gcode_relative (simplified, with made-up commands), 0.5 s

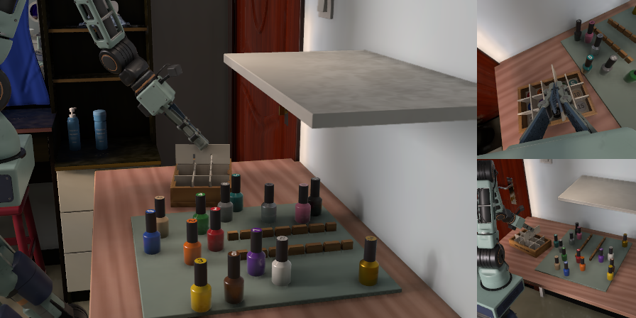R 495 114 141, 65 -16 -74, -22 -97 1, 2. Base. Camera 290 -1277 536, 20 93 -30, 98 -21 0

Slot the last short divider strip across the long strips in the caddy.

G91 G1 X-0.9 Y8.4 Z-8.2 A0.3 B-0.4 C1.8 S0.0
